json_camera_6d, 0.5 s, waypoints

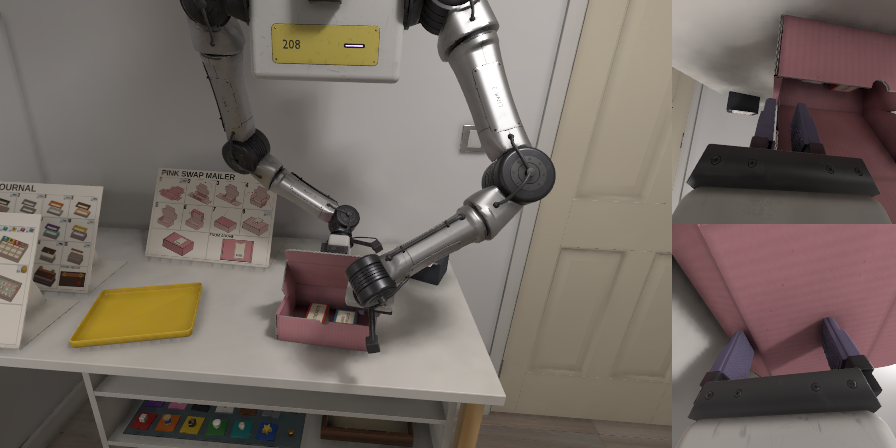R -2 138 977, -14 83 -53, -6 -54 -84, 85. L 76 181 852, 8 46 89, -98 -13 15, 22. Base. Camera 1401, 3 -93 -38
{"right": {"position": [-0.002, 0.138, 0.977], "rotation": [0.988, 0.083, -0.127, -0.062, -0.545, -0.836], "gripper": 0.085}, "left": {"position": [0.076, 0.181, 0.852], "rotation": [-0.180, 0.881, -0.438, -0.981, -0.126, 0.150], "gripper": 0.022}, "base": [0.000, 0.000, 0.000]}

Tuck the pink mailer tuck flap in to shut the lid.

{"right": {"position": [-0.002, 0.139, 0.976], "rotation": [0.989, 0.082, -0.126, -0.062, -0.542, -0.838], "gripper": 0.085}, "left": {"position": [0.065, 0.131, 0.773], "rotation": [-0.176, 0.768, -0.616, -0.983, -0.110, 0.144], "gripper": 0.000}, "base": [0.000, 0.000, 0.000]}
